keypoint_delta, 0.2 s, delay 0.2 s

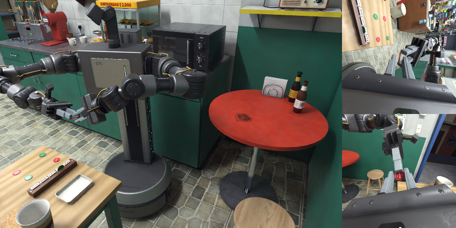R -403 464 785, 86 8 -51, -45 -37 -81, 28. L -379 464 772, -83 50 24, -32 -79 53, 17. Base. Camera 1492, -1 51 86, 100 2 0

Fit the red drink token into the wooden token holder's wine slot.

R500500500499499496503502503 L498502500505513491494486509
